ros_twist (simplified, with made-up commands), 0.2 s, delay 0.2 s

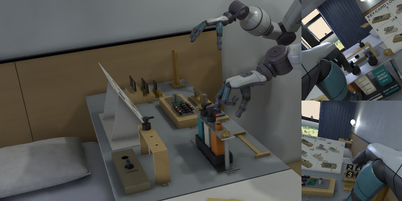R 612 -136 273, 37 40 -84, 92 0 40, 119, tips 21 -14 152, 30 130 154, 6 130 154. L 593 520 170, 35 11 -93, -89 -27 -37, 40, tips 21 -16 153, 22 -98 155, 9 -55 92. Camera 758 1831 737, 8 -93 -36, -99 -5 -10

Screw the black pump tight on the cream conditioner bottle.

right_twist: {linear: {x: 0.000, y: 0.000, z: 0.000}, angular: {x: 0.00, y: 0.00, z: 0.00}}
right_gripper: {position: 0.119}
right_thumb: {thumb_x: 0.000, thumb_y: 0.000, thumb_z: 0.000}
right_index: {index_x: 0.000, index_y: 0.000, index_z: 0.000}
right_middle: {middle_x: 0.000, middle_y: 0.000, middle_z: 0.000}
left_twist: {linear: {x: 0.095, y: -0.026, z: -0.001}, angular: {x: 0.00, y: 0.00, z: 0.00}}
left_gripper: {position: 0.040}
left_thumb: {thumb_x: 0.000, thumb_y: 0.000, thumb_z: 0.000}
left_index: {index_x: 0.000, index_y: 0.000, index_z: 0.000}
left_middle: {middle_x: 0.000, middle_y: 0.000, middle_z: 0.000}
